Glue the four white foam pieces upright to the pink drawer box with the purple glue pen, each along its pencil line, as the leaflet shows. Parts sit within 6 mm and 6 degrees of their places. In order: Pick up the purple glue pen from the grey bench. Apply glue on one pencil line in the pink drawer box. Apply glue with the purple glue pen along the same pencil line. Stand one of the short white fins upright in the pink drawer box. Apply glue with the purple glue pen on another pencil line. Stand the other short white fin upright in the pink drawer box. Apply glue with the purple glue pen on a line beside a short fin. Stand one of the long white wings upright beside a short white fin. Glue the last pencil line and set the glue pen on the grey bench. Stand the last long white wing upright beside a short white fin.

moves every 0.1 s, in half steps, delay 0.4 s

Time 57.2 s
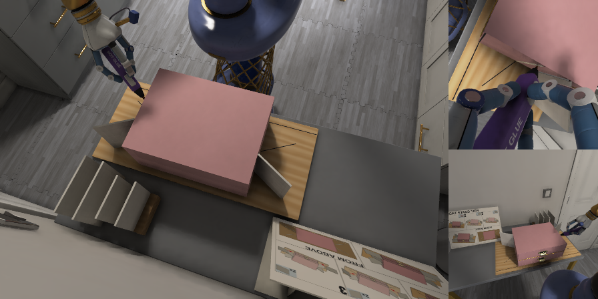C569 R431653366531588465465476409021t500488647i511508642m476518647e436567459

hold
Rt500514493i506503498
Rt500515493i506503499
Ri506503499
Ri506503498
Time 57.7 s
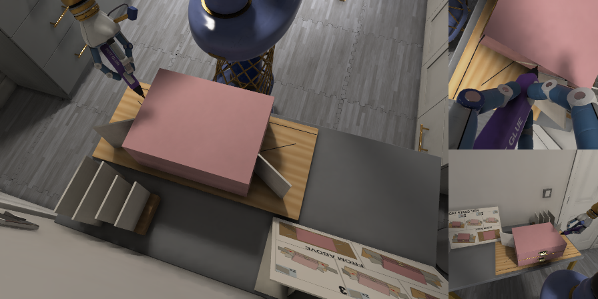C569 R431652366532588465466476409021t500488647i511508642m476518647e436566459

Ri506503498m514485494
R500498500t500512494i506504498
Ri509505500m514484493
hold
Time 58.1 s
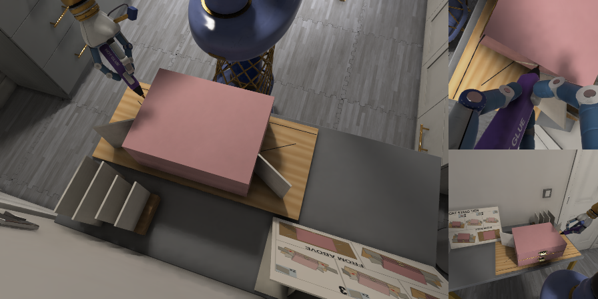C569 R431652366532588465466476409026t500490646i519512640m477521647e436566459

hold
R489482504
R481466507
R488462498494500497500
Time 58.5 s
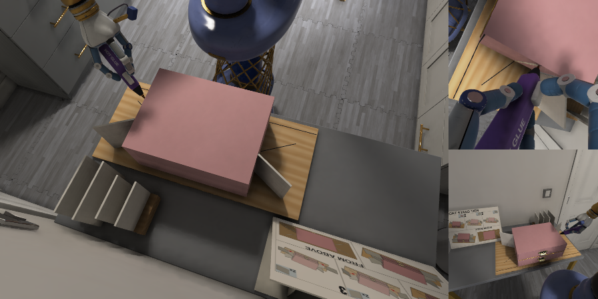C569 R431652366532588465466476409033t500490646i528517639m477520647e436566459

R505470485489500494500
R533486465481498491500
R560502448474498485500
R581510433467498482500
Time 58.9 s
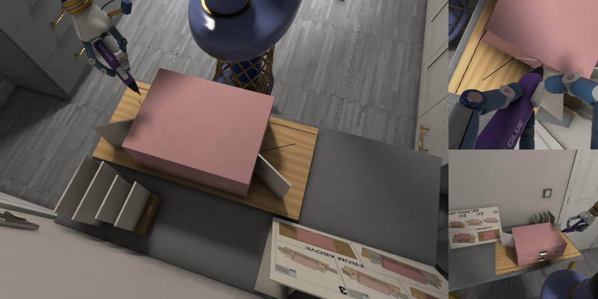C569 R429647366532587464465475410034t500490646i530518639m477520647e437566461

R591512425461498479500
R596516422460498476500e440584493
R593518423462498477500e436598482
R584518432465500479500
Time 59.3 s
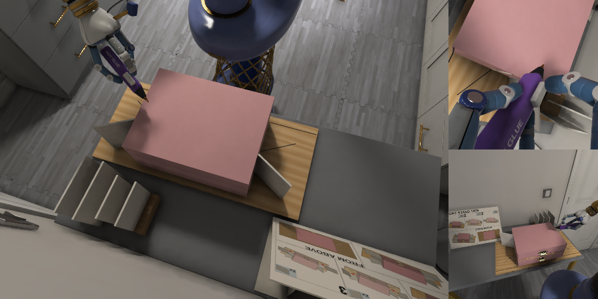C569 R443646353542574447463461416034t500490646i530518639m477520647e432572462

R574518442469500482500
R554528459476500487500
R533538475485500493500
R514538488492500497500
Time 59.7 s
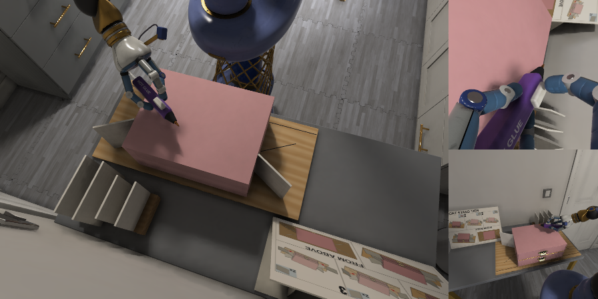C569 R460649338552553433457448426034t500490646i530518639m477520647e419590457

R505534497
R502520500
hold
hold
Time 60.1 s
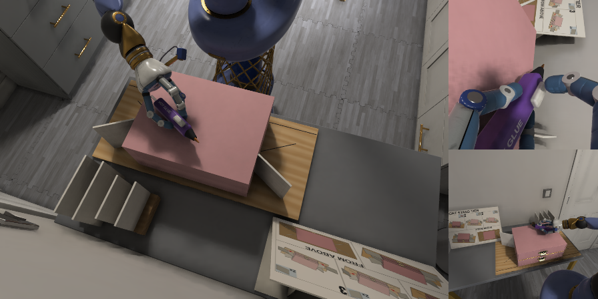C569 R468656332555541427454442433034t500490646i530518639m477520647e414605452

hold
R500498500t500506497i505503500m508492497
Rt500500499i500499500m501500500
R500496500t500499500i500500501m499500500
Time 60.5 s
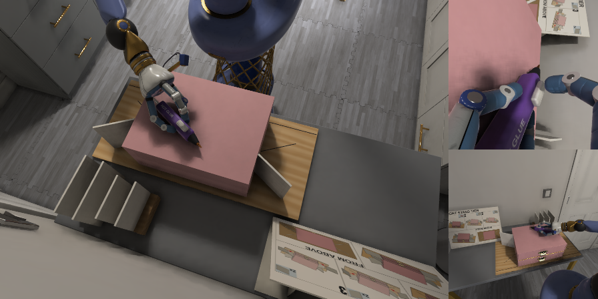C569 R468659332555541427454442433034t500490646i530518639m477520647e413607452

R498492502t500499500i499500500m499500500
R495480507t500498500i501501500m499501500
R492464513t500497500i503502501m499501500
R485450514502502500500t500486500i510505504m493501499
R480444509506504499500t500481500i510505505m494498499
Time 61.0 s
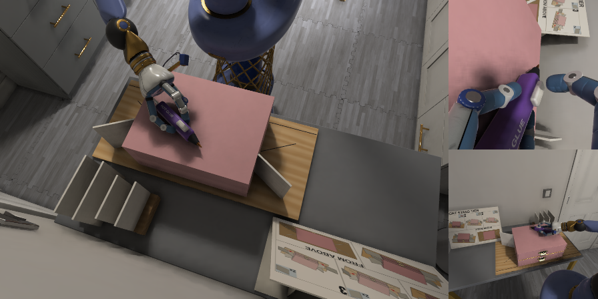C569 R468658332555541427454442433038t500488646i531518640m474521648e413606452

R467454490519512493500t500484500i507503504m497497499
R455470465532524490500i502501503m501496500
R450486442543534486500i499499502m503496500
R444498429550542485500i497498501
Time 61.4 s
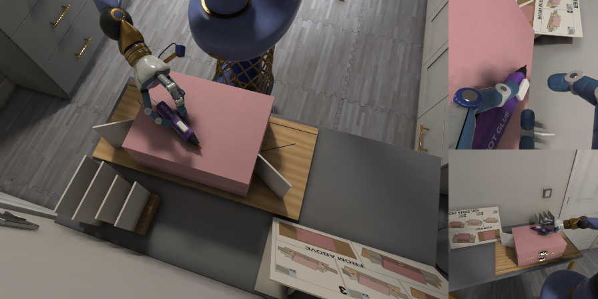C569 R465649334554542427453442433051t500479647i537522642m471522647e416598456

R441504422549550487500i496498501
R443508421547554490500i496498501
R444510419544556492500i496498500
R442510418542558493500i496498500
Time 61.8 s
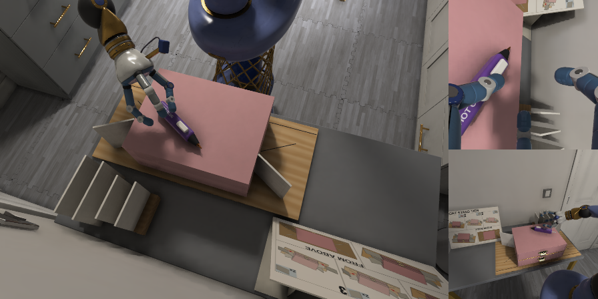C569 R455645326545556430436466431060t500467647i541523646m471517647e425577442

R442512418538562495500i496498500e575488379
R444514419535564496500i496498500e566512382
R447522421533564500500i496497500e562532383
R453526424528564503500i496497500
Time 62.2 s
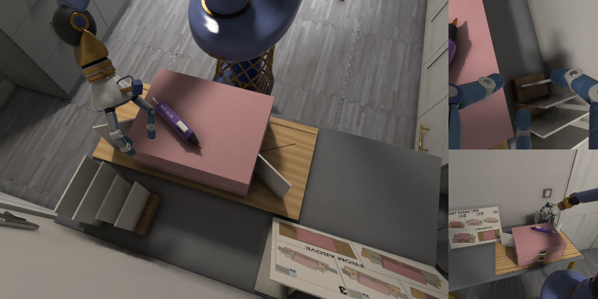C569 R440647307523578441409497459055t500467647i536521647m472516647e442565415

R461530434521558506500i496498500
R471530446517548507500
R479526460511536506500
R487520473507524505500
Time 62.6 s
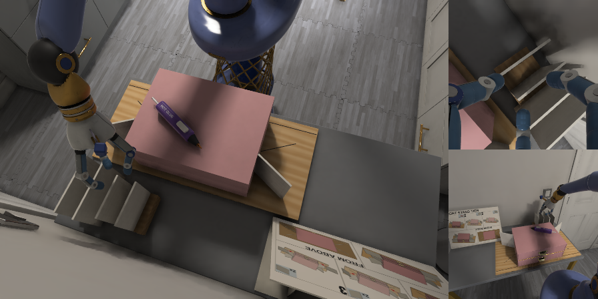C569 R430650292505589454400505498052t500467647i532518647m472516647e454572391

R492512488503512505500
hold
hold
hold
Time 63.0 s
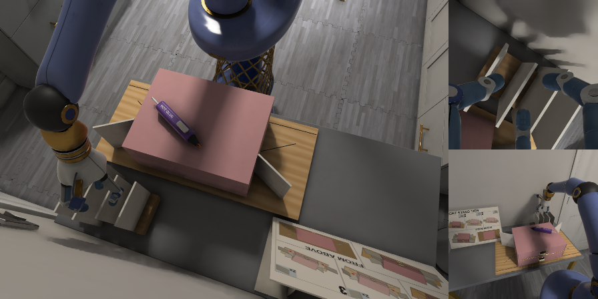C569 R424655281491593465405502530050t500467647i528517647m472516647e460584377

hold
hold
R498500500
R496500499
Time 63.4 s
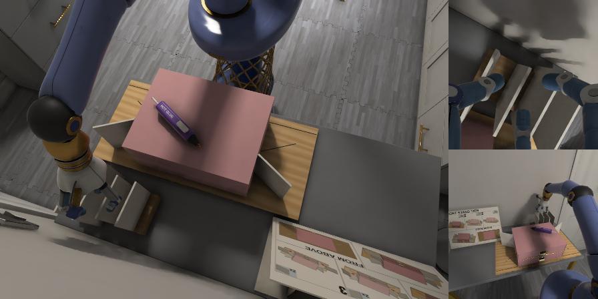C569 R423656281488593466406500533050t500467647i528517647m472516647e461585376

hold
hold
hold
R500514502t500505500i496497500m505497500
R498528502
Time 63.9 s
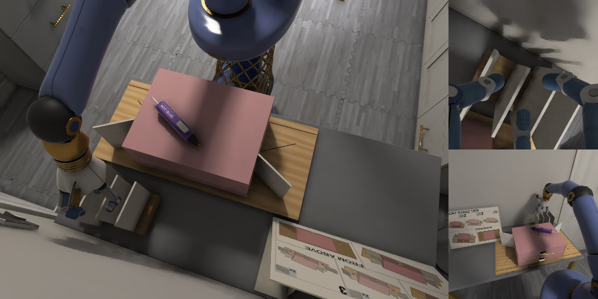C569 R423657280488593466406500533050t500467647i528517647m472516647e460585376

R498532500t500505500i496497500m505497500
R500530500t500505500i496498500m505497500
R500526500t500505500i496498500m505497500
R500524502t500505500i496498500m505497500
R500522500t500505500i496498500m505497500
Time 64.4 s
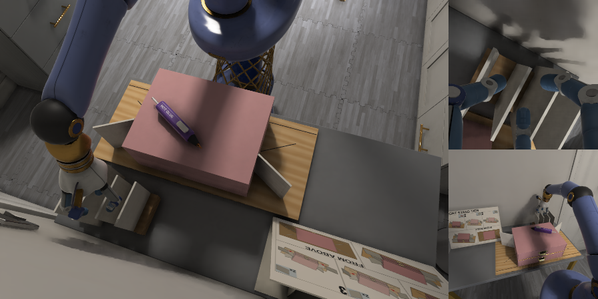C569 R423660281488593466406500533041t500471647i525514647m476514647e460586376

R500518500t500505500i496498500m505497500
R500510500t500505500i496497500m505497500
Rt500505500i496497500m505497500
Rt500505500i495497500m505497500
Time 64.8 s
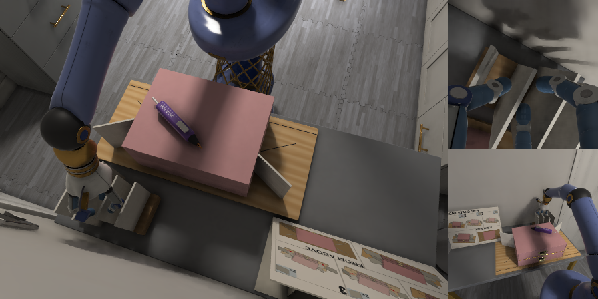C569 R423667281488593466406500533028t500478647i520512647m482511647e460588375

Rt500505500i495498500m505497500
R500500500t500505500i495498500m505497500
Rt500505500i495497500m505497499
Rt500500499i495497500m501499499
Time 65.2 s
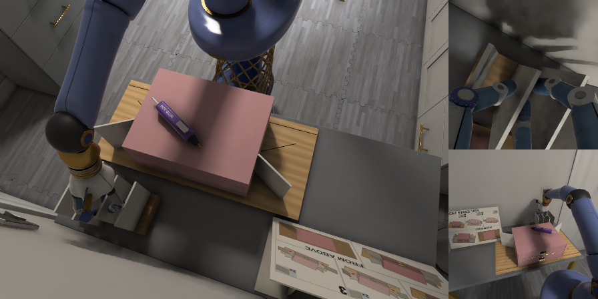C569 R423668281488593466406500533017t500484647i516509647m487508647e460589375

Rt500499500i495497500
Ri494496499
Ri494496499
Rt500509496i489493493m511493494
